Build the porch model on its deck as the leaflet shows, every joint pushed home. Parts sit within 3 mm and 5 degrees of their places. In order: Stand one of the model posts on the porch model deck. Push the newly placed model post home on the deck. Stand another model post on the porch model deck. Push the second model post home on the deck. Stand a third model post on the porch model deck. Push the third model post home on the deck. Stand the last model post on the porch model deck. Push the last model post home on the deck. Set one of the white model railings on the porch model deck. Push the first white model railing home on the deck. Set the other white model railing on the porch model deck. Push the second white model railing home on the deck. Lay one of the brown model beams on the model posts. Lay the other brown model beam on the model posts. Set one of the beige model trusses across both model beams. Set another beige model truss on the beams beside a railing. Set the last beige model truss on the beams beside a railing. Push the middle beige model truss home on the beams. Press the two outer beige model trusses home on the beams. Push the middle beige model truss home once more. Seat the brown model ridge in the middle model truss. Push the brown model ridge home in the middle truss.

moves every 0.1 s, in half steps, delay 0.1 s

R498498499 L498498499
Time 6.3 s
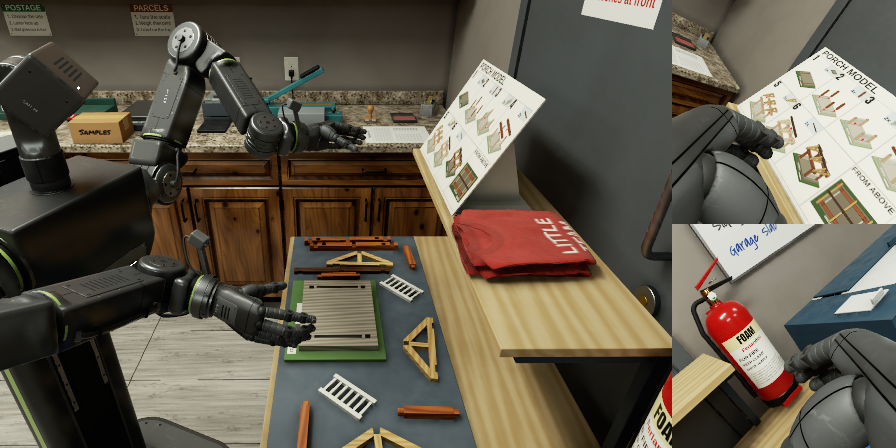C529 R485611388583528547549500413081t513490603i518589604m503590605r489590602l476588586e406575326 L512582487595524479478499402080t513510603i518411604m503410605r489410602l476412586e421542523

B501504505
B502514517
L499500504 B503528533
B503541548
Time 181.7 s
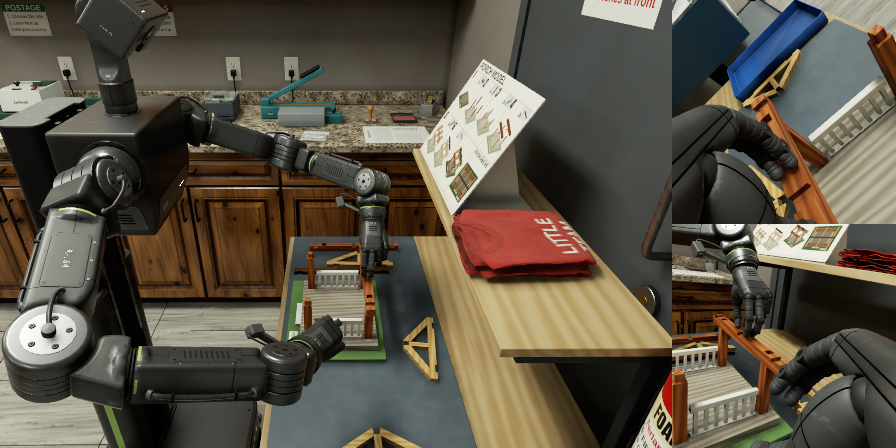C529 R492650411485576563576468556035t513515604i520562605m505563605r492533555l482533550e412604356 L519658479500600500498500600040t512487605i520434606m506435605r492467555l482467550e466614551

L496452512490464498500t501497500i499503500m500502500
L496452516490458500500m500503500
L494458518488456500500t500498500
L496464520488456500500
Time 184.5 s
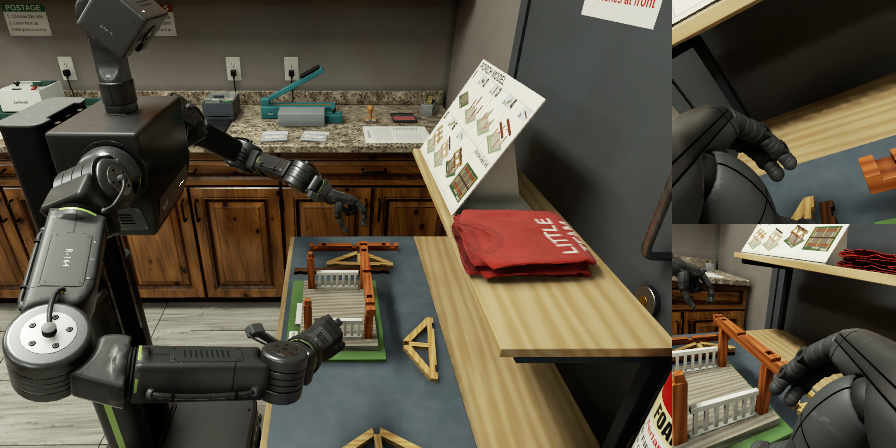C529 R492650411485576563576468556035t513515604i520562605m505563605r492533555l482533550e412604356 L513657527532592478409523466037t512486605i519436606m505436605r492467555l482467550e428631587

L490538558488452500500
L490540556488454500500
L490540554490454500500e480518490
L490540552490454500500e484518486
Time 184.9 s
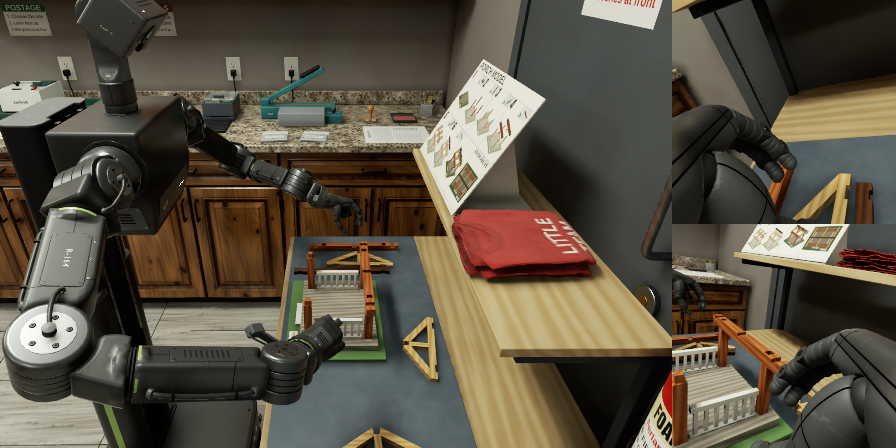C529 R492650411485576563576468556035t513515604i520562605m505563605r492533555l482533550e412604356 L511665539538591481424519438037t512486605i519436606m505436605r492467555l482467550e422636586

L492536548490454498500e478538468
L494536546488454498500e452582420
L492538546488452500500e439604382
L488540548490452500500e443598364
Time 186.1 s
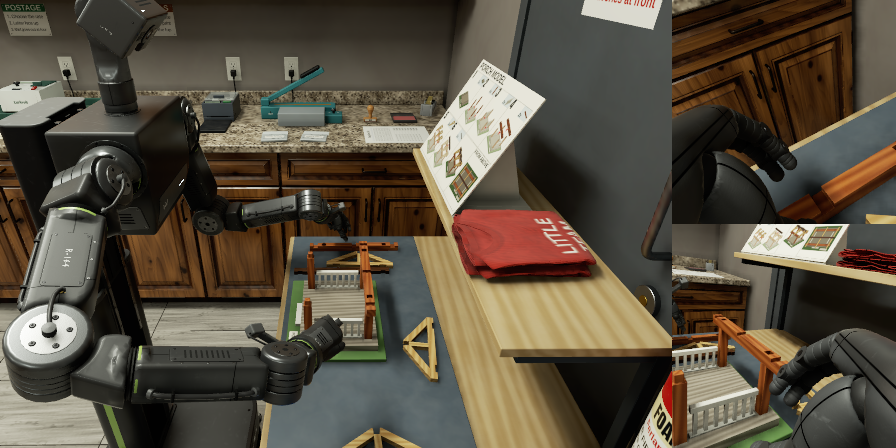C529 R492650411485576563576468556035t513515604i520562605m505563605r492533555l482533550e412604356 L508684560547588499495502400037t512486605i519436606m505436605r492467555l482467550e412659541

L496520512498488500500
hold
hold
hold
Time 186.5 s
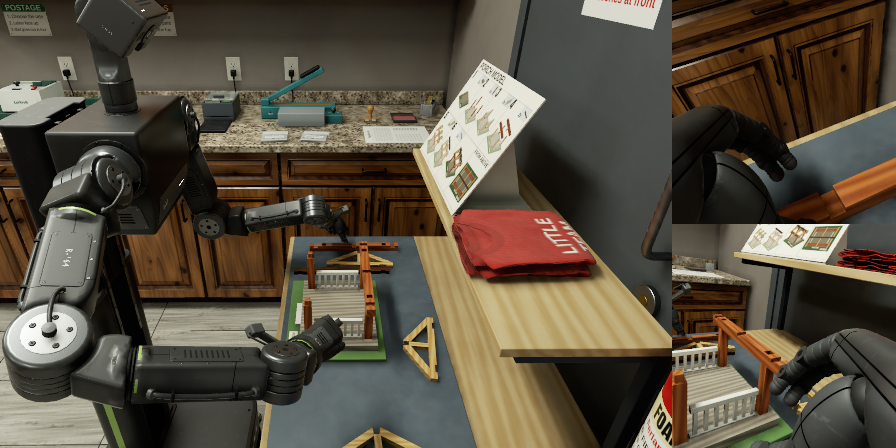C529 R492650411485576563576468556035t513515604i520562605m505563605r492533555l482533550e412604356 L508687562547588501502500400037t512486605i519436606m505436605r492467555l482467550e412659540

hold
hold
L500506500
L502512498500502500500
L502520498
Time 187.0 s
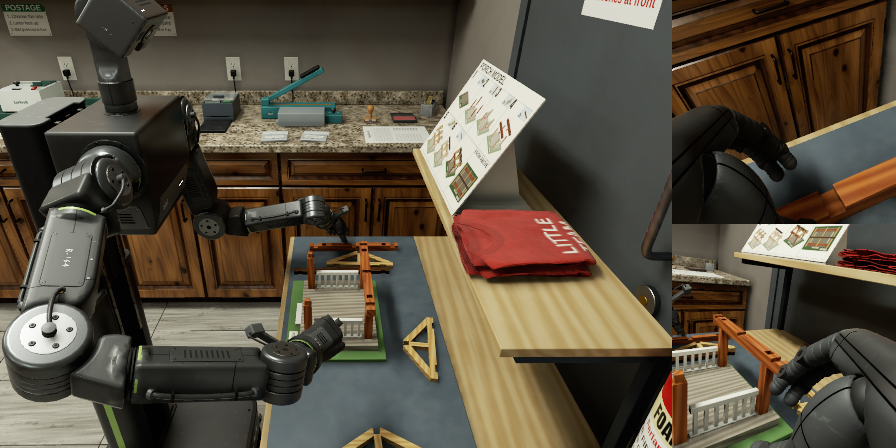C529 R492650411485576563576468556035t513515604i520562605m505563605r492533555l482533550e412604356 L508688562547588502503500400037t512486605i519436606m505436605r492467555l482467550e412659540

L502524498
L500526498
L498526500
L498522500
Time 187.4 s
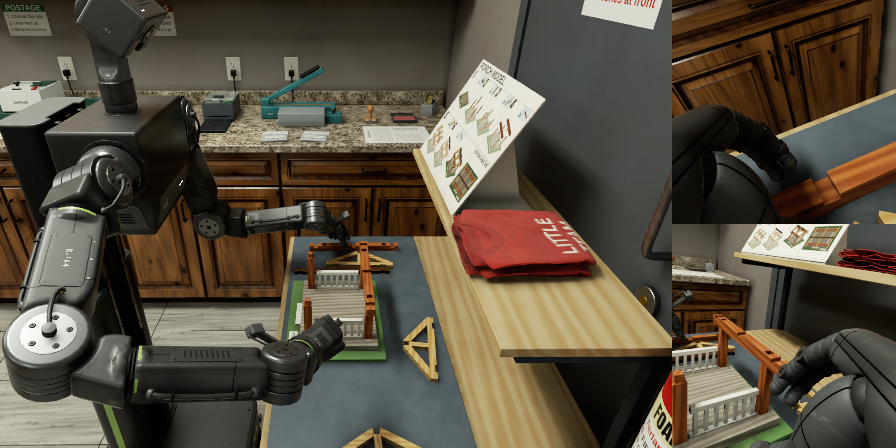C529 R492650411485576563576468556035t513515604i520562605m505563605r492533555l482533550e412604356 L509693561547588501502501400037t512486605i519436606m505436605r492467555l482467550e412659539

L498518502
hold
hold
hold
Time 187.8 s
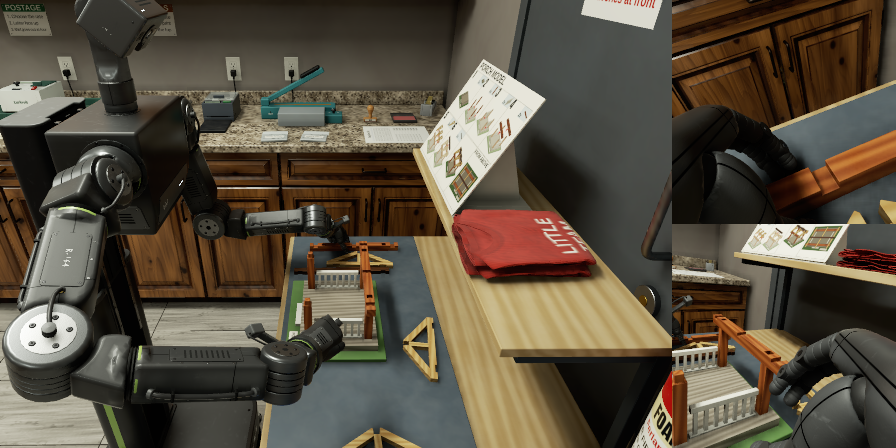C529 R492650411485576563576468556035t513515604i520562605m505563605r492533555l482533550e412604356 L509695561547588501502501400037t512486605i519436606m505436605r492467555l482467550e412659539

Lt501493500i498505500m498499500
Lt502487500i499508501m498509501
Li499508501m496508502
L498502500498500500500i500509500m496508502
L498504500i499508499m497509501
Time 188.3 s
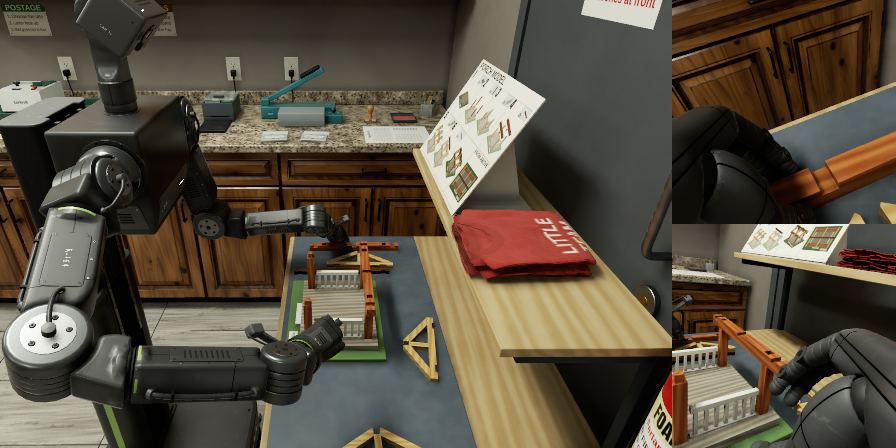C529 R491650411485576563576468556035t513515604i520562605m505563605r492533555l482533550e412604356 L509694561547588502502501400019t514475605i518443607m503442607r492467555l482467550e412659539

Lt500497499i499510497m499511498
Lt500495498i499510497m500509498
Lt500492497m500504499
Lt500487496i500506498m500500501
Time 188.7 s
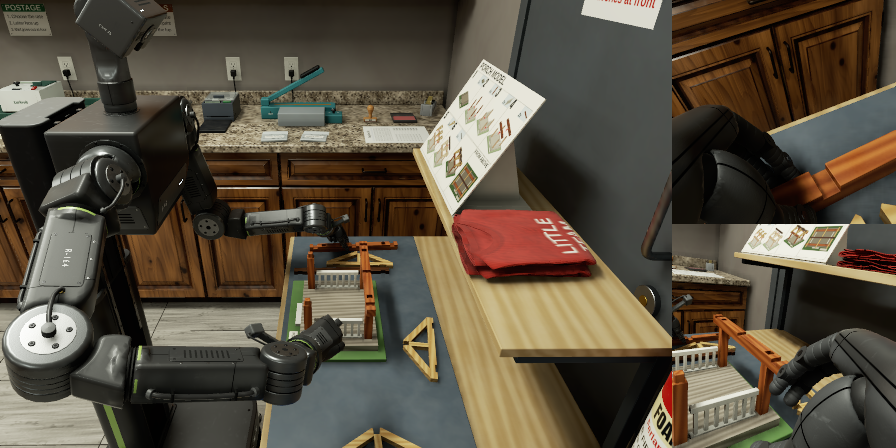C529 R491650411485576563576468556035t513515604i520562605m505563605r492533555l482533550e412604356 L509694561547588501502501400016t514477605i517449606m501448606r492467555l482467550e412659539

Lt500483495m499499501
Lt500480494
hold
hold
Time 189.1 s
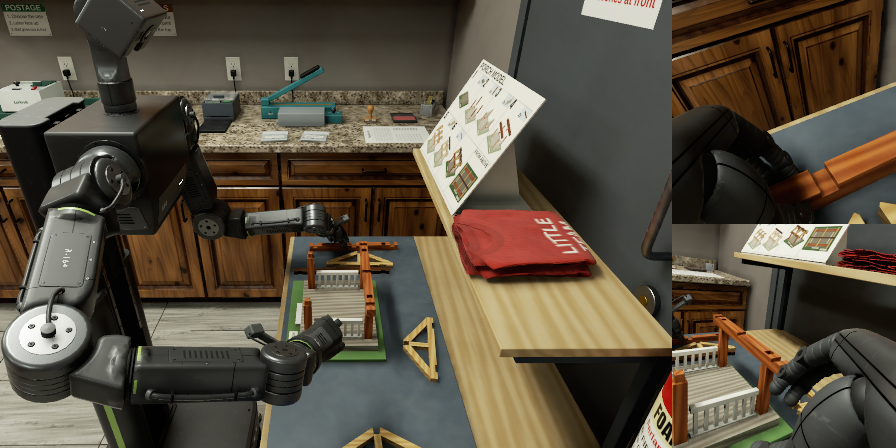C529 R491650411485576564576468556035t513515604i520562605m505563605r492533555l482533550e412604356 L509694561547588501502500400015t514474604i518446606m501447606r492467555l482467550e412659539

hold
L498502502t497498500
L498494502t497497500
L498480502t497495500
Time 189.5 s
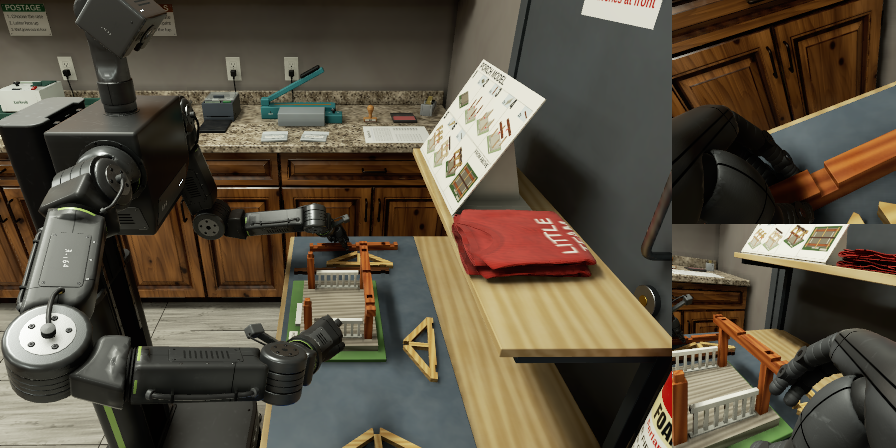C529 R492650411485576563576468556035t513515604i520562605m505563605r492533555l482533550e412604356 L509694561547588501502500400016t512477605i518448606m500447607r492467555l482467550e412659539

L498468502t499490498m500503500
L498462502t501485497m500506499
L498468500t502482494m501508498
L498480500
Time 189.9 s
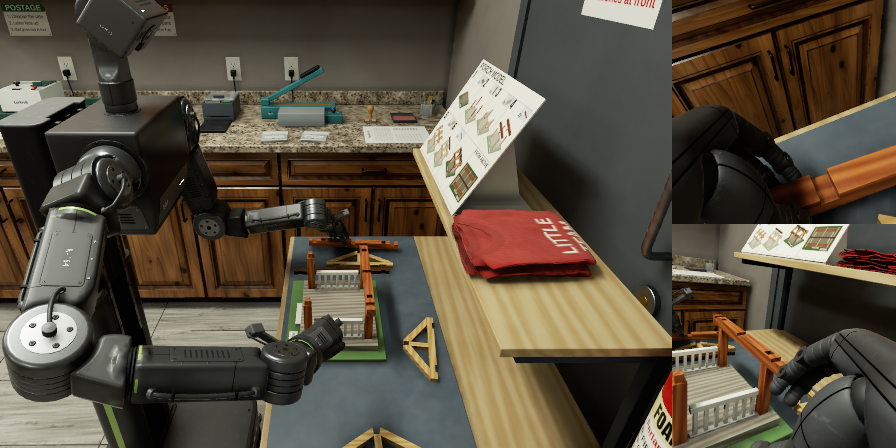C529 R492650411485576563576468556035t513515604i520562605m505563605r492533555l482533550e412604356 L509689561547588501502500400015t511476606i518448606m499447608r492467555l482467550e413659539

hold
Lt500495498
Lt500493498m502509498
Lt500491497
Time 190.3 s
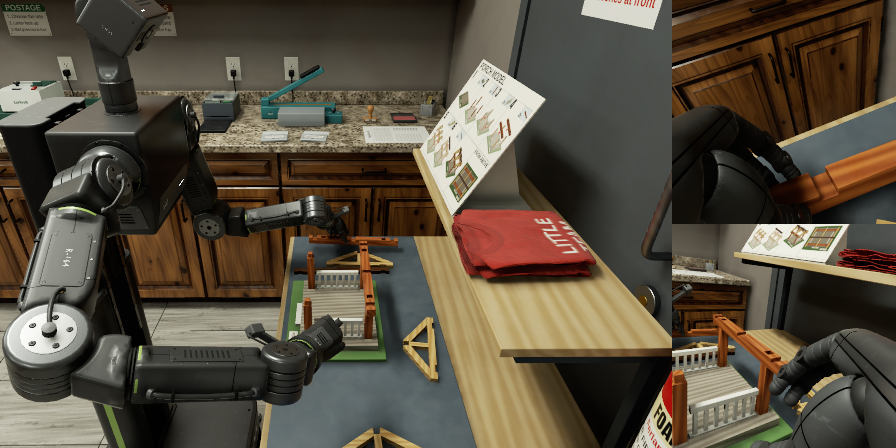C529 R492650411485576563576468556035t513515604i520562605m505563605r492533555l482533550e412604356 L509688561547588501502500400016t511477605i518449605m499448608r492467555l482467550e413659539

Lt501486496
L502488504500502496500t502482495m501508498
L508468510500506490500t502478494m502509498
L516440514500514484500e498498528
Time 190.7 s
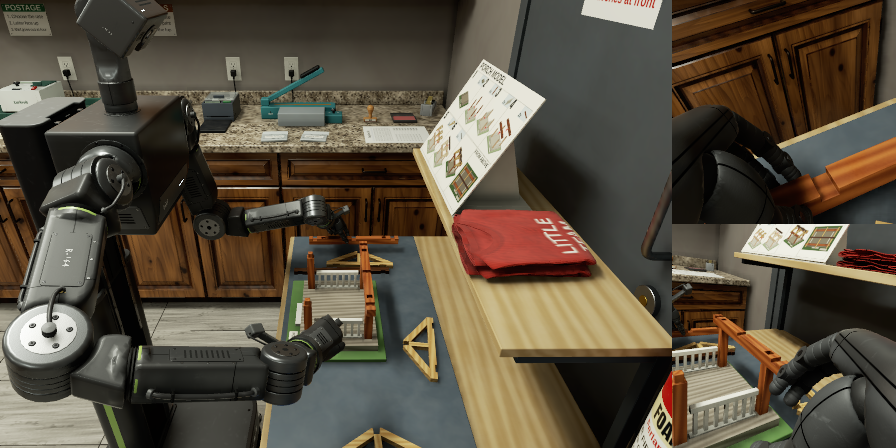C529 R492650411485576563576468556035t513515604i520562605m505563605r492533555l482533550e412604356 L509686561549587500501500400014t513475605i518447606m499449609r492467555l482467550e412659539

L524416514498524478500e498498540
L530404510498532478500t497497499e500494548
L530404502496540478500t497497499e502492550
L528412496496544482500t497495498e506490552
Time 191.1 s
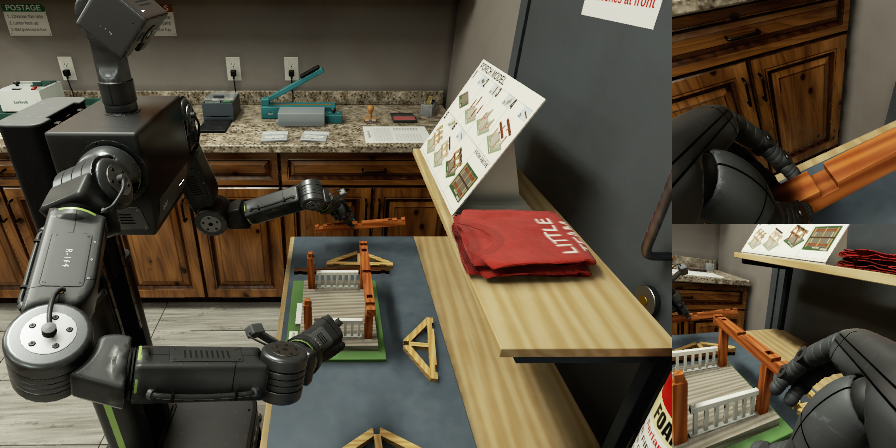C529 R492650411485576563576468556035t513515604i520562605m505563605r492533555l482533550e412604356 L514673562557582492487500401015t513476605i518447606m499449609r492467555l482467550e412659544

L524424490496546488500t498489496e508488554
L522436484498548492500t500483495m502509498e510484556
L520446480498548494500t501478493i500504499
L516454476498550494500
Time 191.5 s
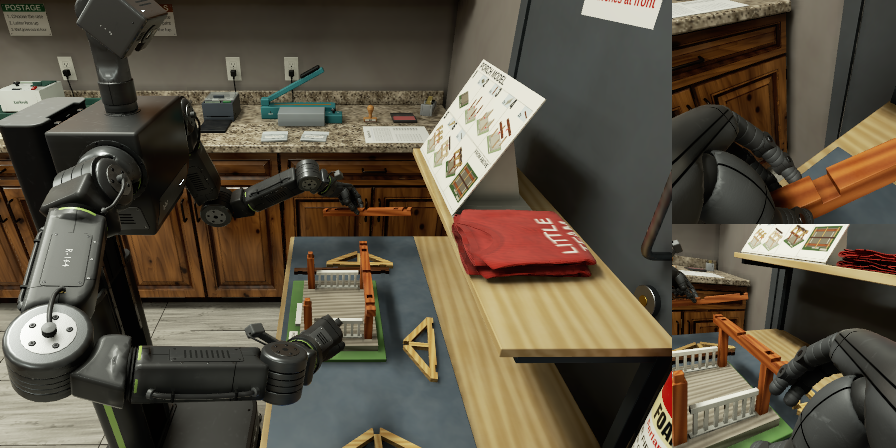C529 R492650411485576563576468556035t513515604i520562605m505563605r492533555l482533550e412604356 L519659559557577473457500410015t512477605i518449606m499450610r492467555l482467550e414656556

L514458474498550496500
L512462472498550496500
L512464468498550498500
L512468462498550498500
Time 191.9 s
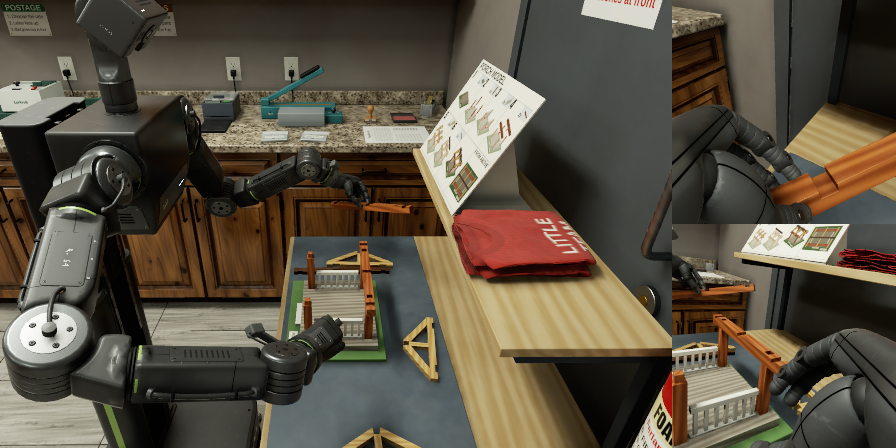C529 R492650411485576563576468556035t513515604i520562605m505563605r492533555l482533550e412604356 L521653554550576459436500423014t512475604i518447606m499449611r492467555l482467550e415653562

L510472454498550498500
L508474446498548498500
L504478438498548498500
L500484430500548500500
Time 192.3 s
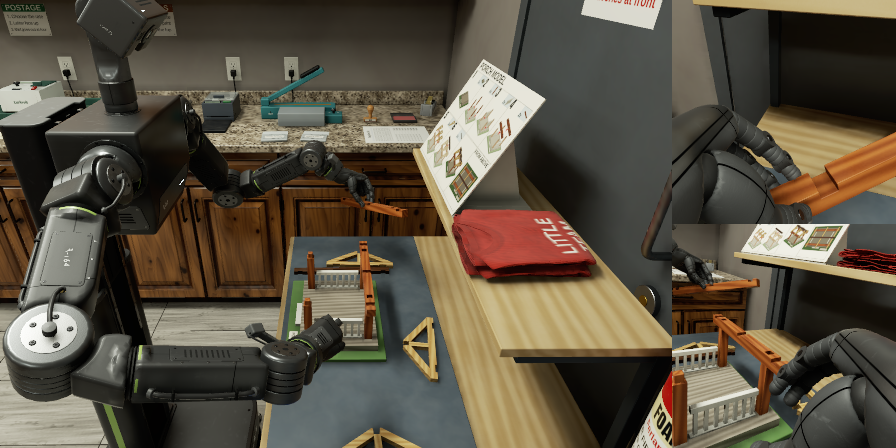C529 R492650411485576563576468556035t513515604i520562605m505563605r492533555l482533550e412604356 L523648544535575444415501448014t512475604i518447606m499449611r492467555l482467550e420648570

L494490420500550500500
L486494410504548500500
L476498400506544502500
L465500390510538502500
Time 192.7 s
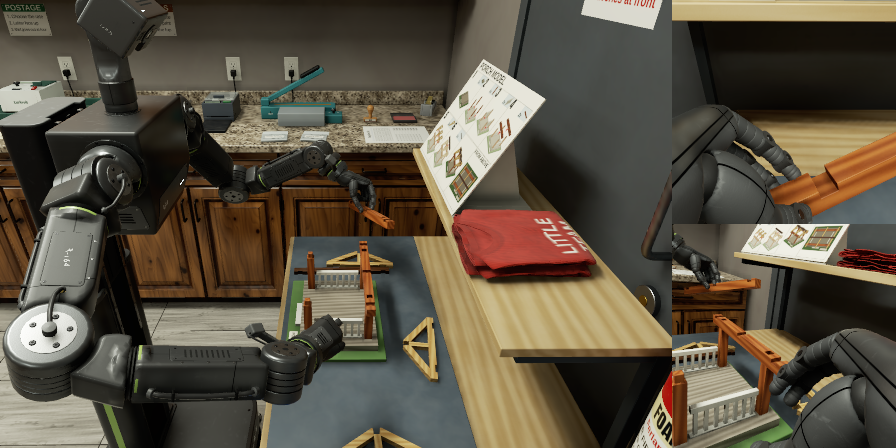C529 R492650411485576563576468556035t513515604i520562605m505563605r492533555l482533550e412604356 L521647529518577438403501474014t512475604i518447606m499449611r492467555l482467550e424646570

L455496384512532502500e524496490
L443494380514526502500e526484506
L431494382514520502500e528474520
L421498388512514502500e530470524
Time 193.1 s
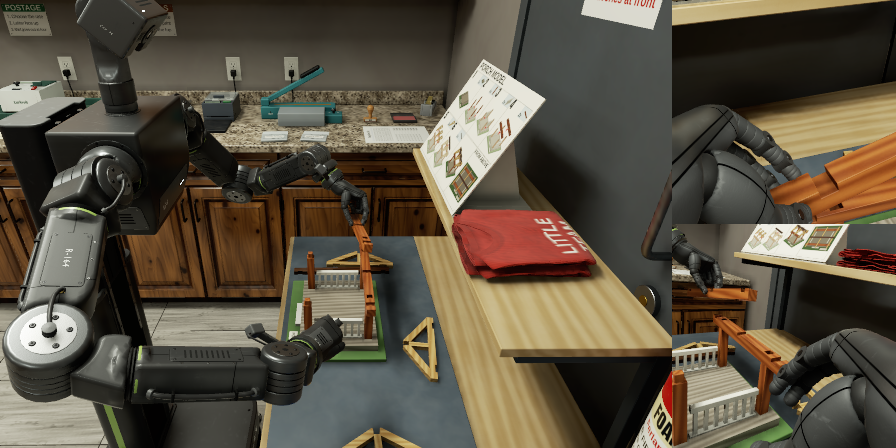C529 R492650411485576563576468556035t513515604i520562605m505563605r492533555l482533550e412604356 L512646508507582443400502490014t512475604i518447606m499449611r492467555l482467550e428644570

L414502396510510502500e530470522
L412510410508508502500e524480510
L416518424508506500500e516488504
L422528440e504498498
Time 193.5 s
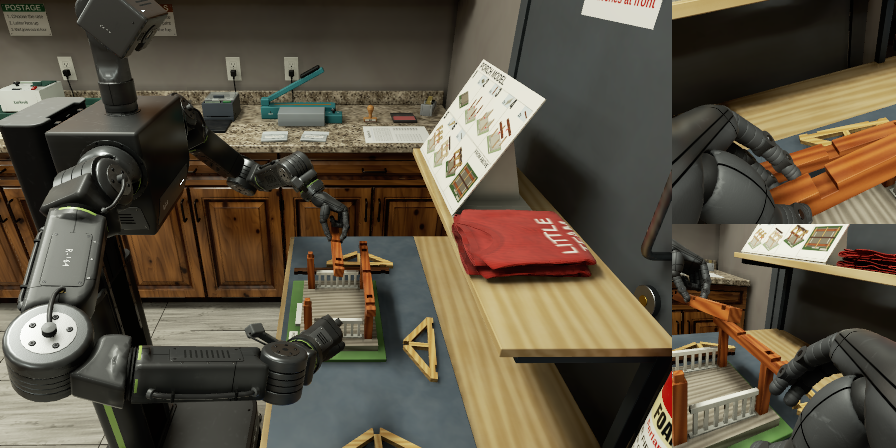C529 R492650411485576563576468556035t513515604i520562605m505563605r492533555l482533550e412604356 L497648492504585448400502495014t512475604i518447606m499449611r492467555l482467550e432641572

L430536456504502500500
L442538470
L454534480502500502500
L470524488
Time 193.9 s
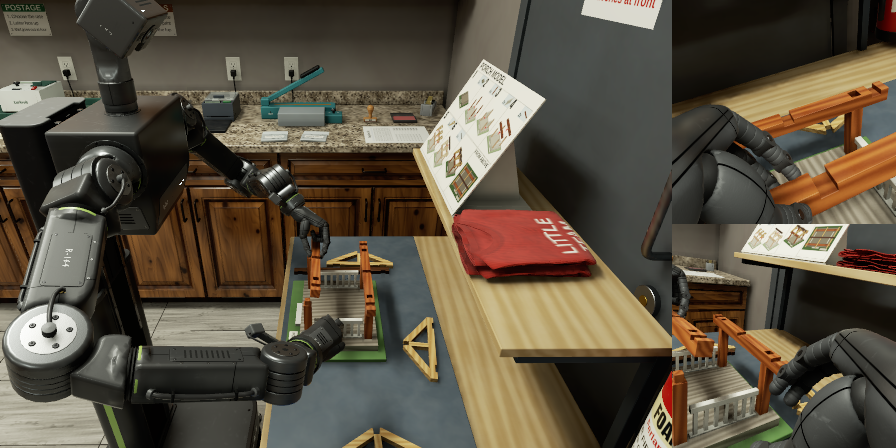C529 R492650411485576563576468556035t513515604i520562605m505563605r492533555l482533550e412604356 L487654485503586450400502496014t512475604i518447606m499449611r492467555l482467550e430643571

hold
hold
hold
hold
L496498502502502494500
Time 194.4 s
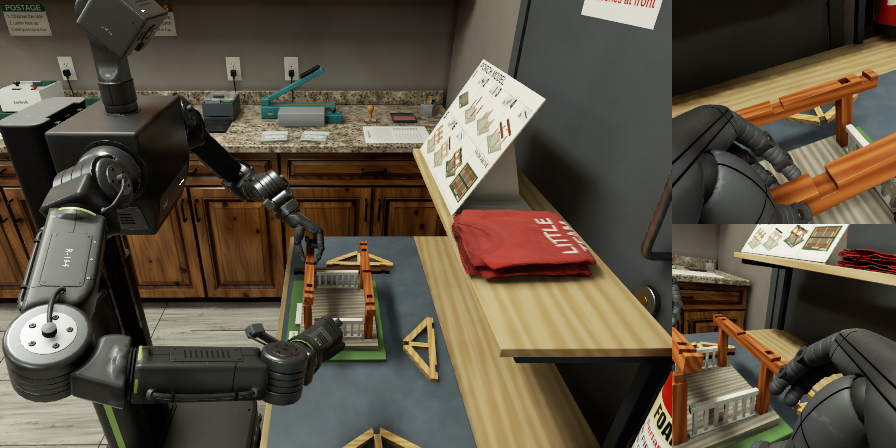C529 R492650411485576563576468556035t513515604i520562605m505563605r492533555l482533550e412604356 L485656484503587450400501496014t512475604i518447606m499449611r492467555l482467550e428644570

L494498502506502486500
L494498502508502480500
L494500502510502478500
L494500502508502480500
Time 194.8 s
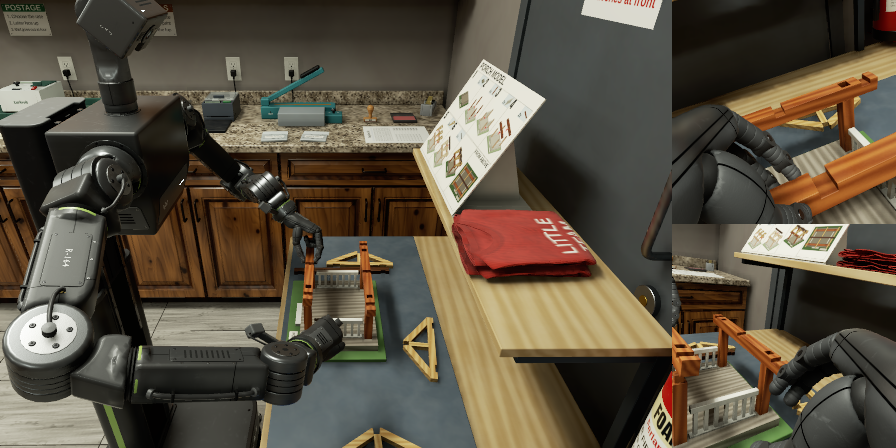C529 R492650411485576563576468556035t513515604i520562605m505563605r492533555l482533550e412604356 L485656485511588454401511498014t512475604i518447606m499449611r492467555l482467550e427645571

L494500502508502482500
L494500502
hold
hold
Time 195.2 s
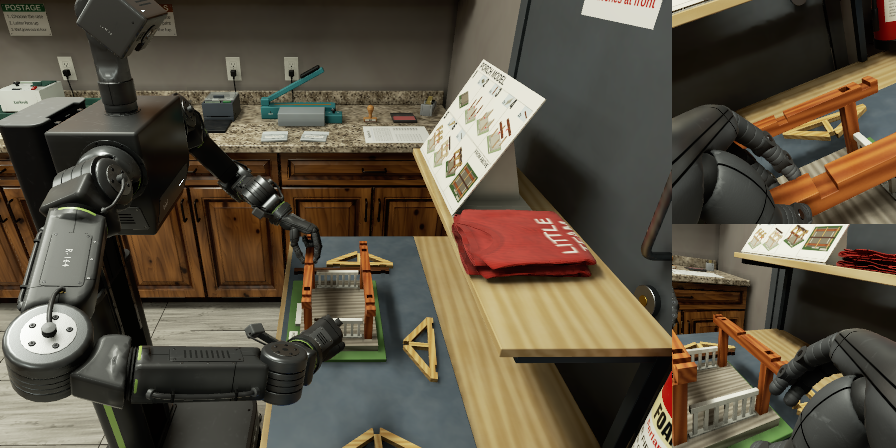C529 R492650411485576563576468556035t513515604i520562605m505563605r492533555l482533550e412604356 L484656485517589457402519499014t512475604i518447606m499449611r492467555l482467550e426645571

hold
L498502502
L498506502
L498510502
L498512500
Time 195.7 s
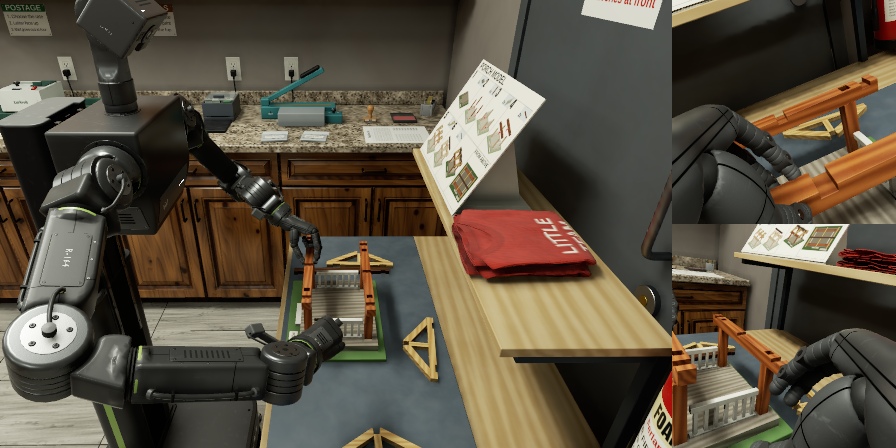C529 R492650411485576563576468556035t513515604i520562605m505563605r492533555l482533550e412604356 L484657485517589457402518499014t512475604i518447606m499449611r492467555l482467550e425645571

L498512500
L498514500
L498514502
L498514502
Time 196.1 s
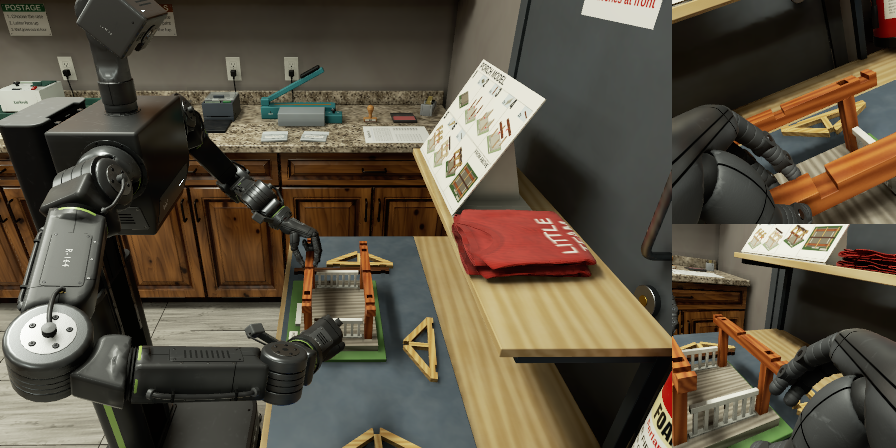C529 R492650411485576563576468556035t513515604i520562605m505563605r492533555l482533550e412604356 L484659485517589457402519499014t512475604i518447606m499449611r492467555l482467550e424646571

hold
L498504502
hold
hold
hold
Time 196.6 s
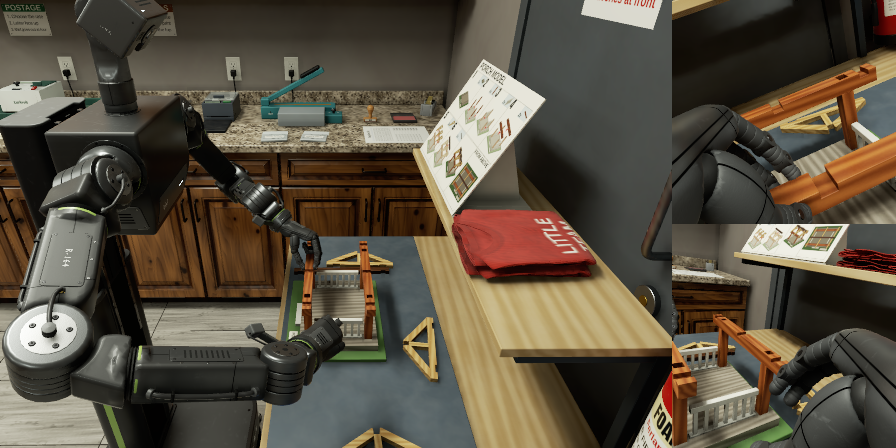C529 R492650411485576563576468556035t513515604i520562605m505563605r492533555l482533550e412604356 L484661485517589457402518499014t512475604i518446606m499449611r492467555l482467550e423646571

Lt499499500i500504499m501505498
Lt500501500i500501500m500501500
Li500499500m500499500
Lt500500499i500498500m499498500
Lt500501500i500497500m499497500
Lt500502500i500497500m499497499
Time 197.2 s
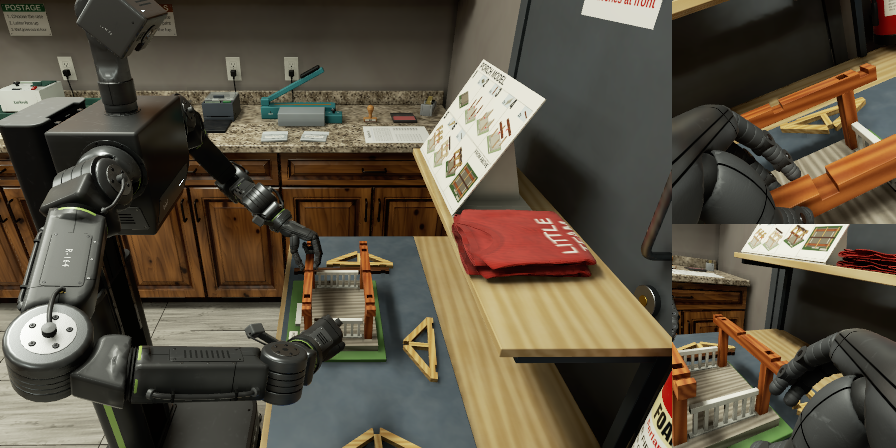C529 R492650411485576563576468556035t513515604i520562605m505563605r492533555l482533550e412604356 L484661485517589457402518499019t512478604i518445606m498447611r492467555l482467550e423646571

Lt500507500i500493500m502491497
Lt500506500i501496499m504491496
Lt500503500m505494497
Lt500498500m504499498
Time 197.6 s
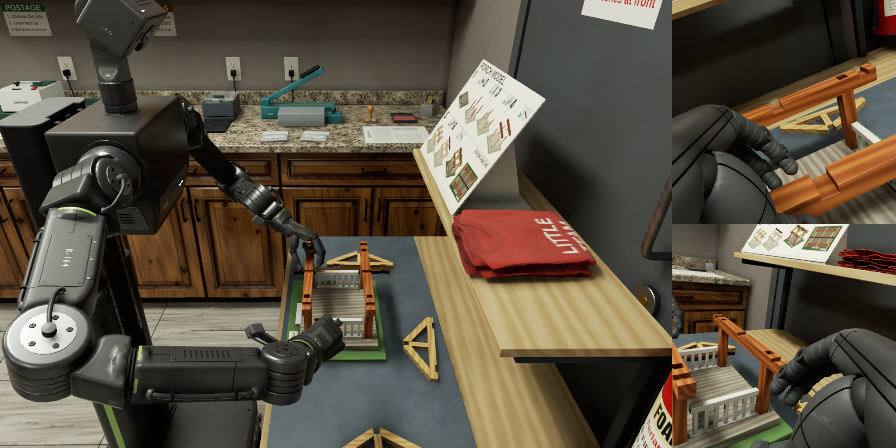C529 R492650411485576563576468556035t513515604i520562605m505563605r492533555l482533550e412604356 L484661485517589457402518499031t512483605i519440606m501439607r492467555l482467550e423646571

Li501501500m503501499
Lt500498500m502501499
hold
Lm501501499
L498492506
L494478512e508488514
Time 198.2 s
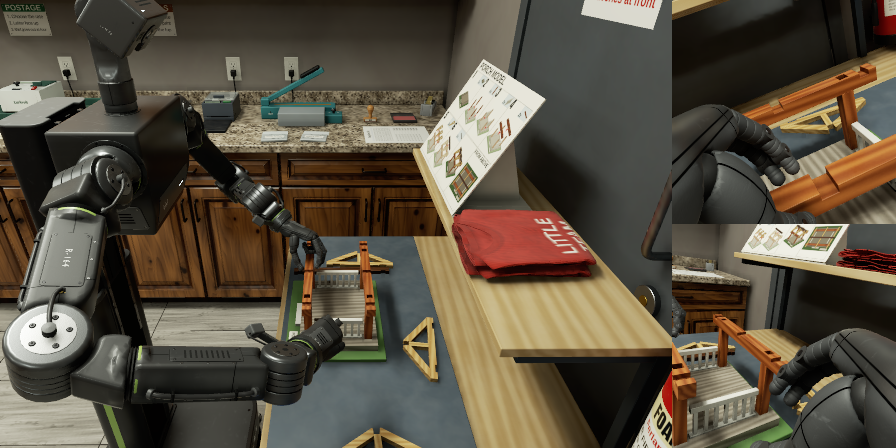C529 R492650411485576563576468556035t513515604i520562605m505563605r492533555l482533550e412604356 L484661485517589457402519499028t512481605i520441605m505440606r492467555l482467550e423646571

L492468516502506498500
L492466518506516496500
L494470514508526496500
L498478508510534496500
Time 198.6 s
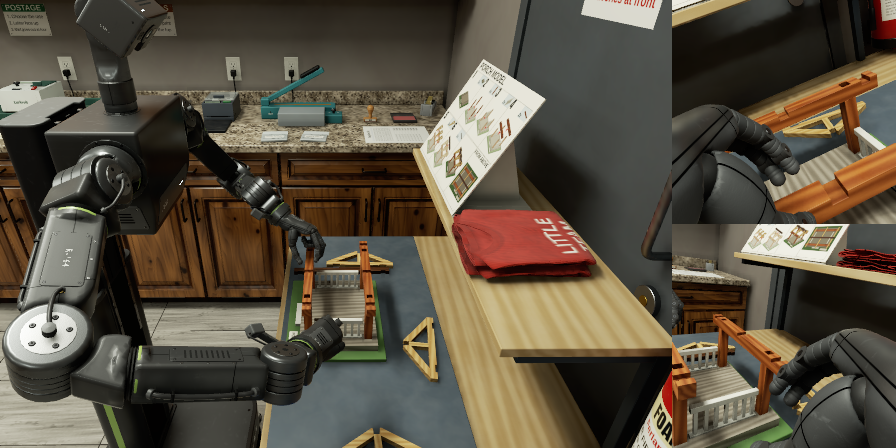C529 R492650411485576563576468556035t513515604i520562605m505563605r492533555l482533550e412604356 L484656487516589458402520504027t512481605i520441605m505441605r492467555l482467550e426642575

L498486500512540496500
L500492496514544494500
L500492494514546494500
L502492492514546494500
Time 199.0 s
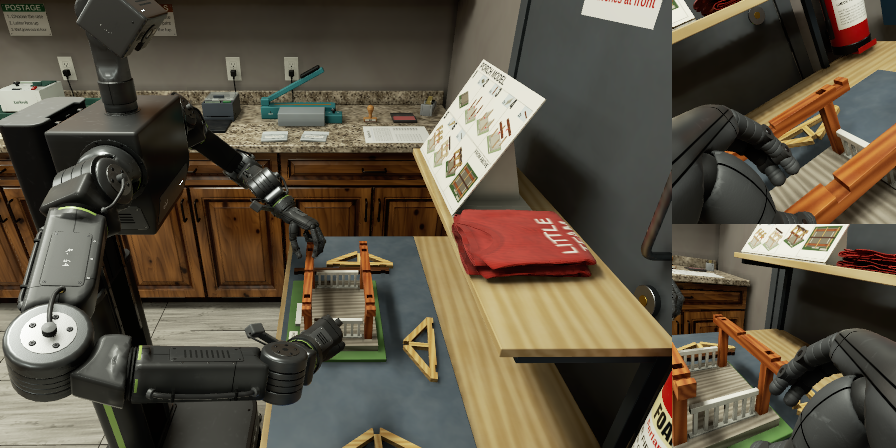C529 R492650411485576563576468556035t513515604i520562605m505563605r492533555l482533550e412604356 L483654487509592462407521529027t512481605i520441605m505441605r492467555l482467550e431635580

L502494492514546494500
L502494490514546494500
L500494490514546494500
L500492488514546494500
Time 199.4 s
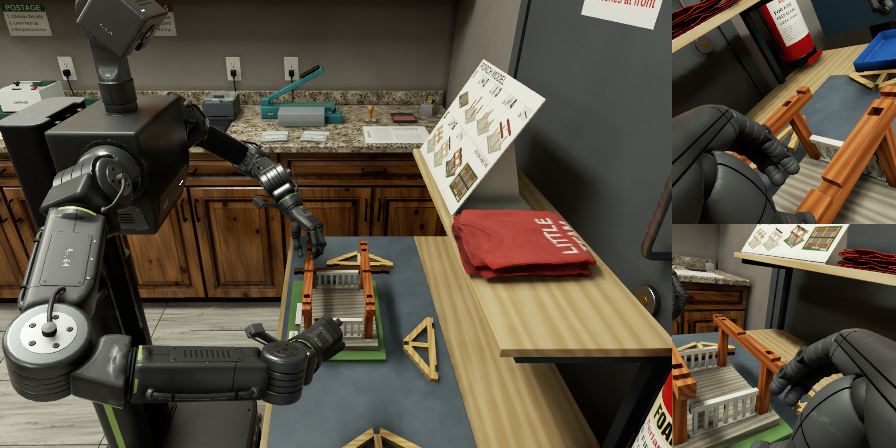C529 R492650411485576563576468556035t513515604i520562605m505563605r492533555l482533550e412604356 L484653485503595469419521555027t512481605i520441605m505441605r492467555l482467550e438629582

L500494488516546494500
L502494486516546494500
L502494486514546494500
L502496486514546494500
